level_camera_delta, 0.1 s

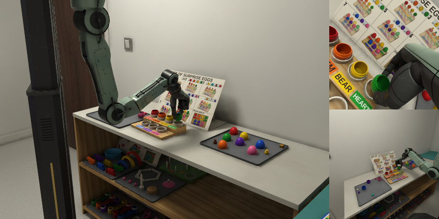R 70 608 1774, -1 100 0, 54 1 84, 24, tips 20 25 148, 20 83 150, 8 54 76, -13 52 68. Camera 1468, 0 31 95, 100 1 0

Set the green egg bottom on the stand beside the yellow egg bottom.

R500503500500500499485t501514497i502486497m500499501r500500500
